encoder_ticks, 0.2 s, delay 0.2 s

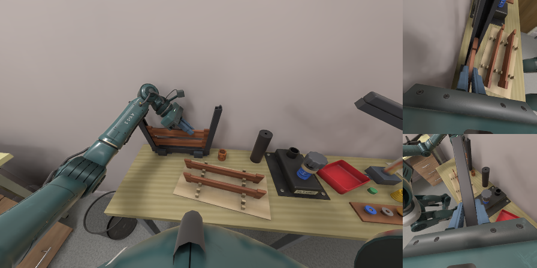R joints -54 62 98 104 -47 106 -48, 238 -468 335, 43 66 -62, 84 -55 0, 25. L joints 59 13 -37 69 -99 93 -58, 547 14 141, -10 -68 -73, -99 14 1, 9. Torso joints 303. Base. Head -3 41. Camera 114 -5 496, 76 -4 -65, -6 -100 0
1439,2754,3165,3226,1515,3259,1502,25,2715,2196,1626,2836,920,3103,1388,9,303,0,0,2048,2010,2513

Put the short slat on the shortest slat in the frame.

1439,2754,3165,3226,1516,3259,1503,1,2712,2197,1622,2834,918,3098,1383,0,302,0,0,2048,2010,2513
